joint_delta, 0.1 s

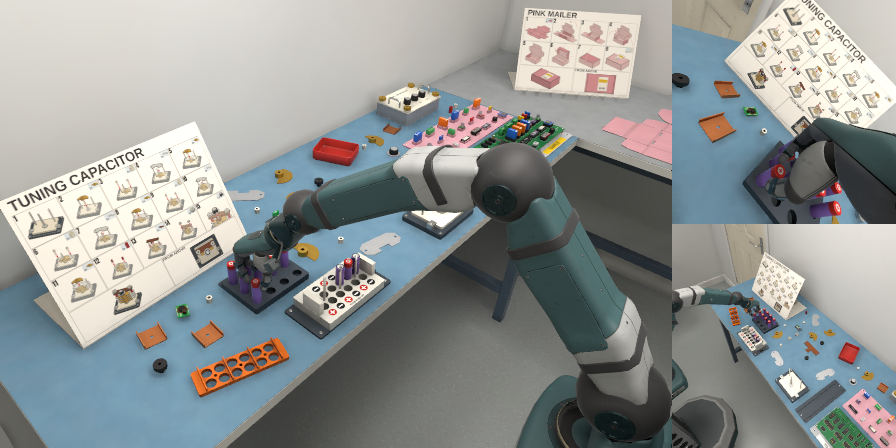R joints 1 33 92 18 0, 701 1 69, 0 0 -100, 100 -2 0, 14, tips 15 27 124, 16 67 125, 7 43 74. Torso joints 564. Base. Camera 183 582 797, 40 -69 -60, -85 -52 3

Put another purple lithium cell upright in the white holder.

R500500500500500499t500500500i500500500m500500500
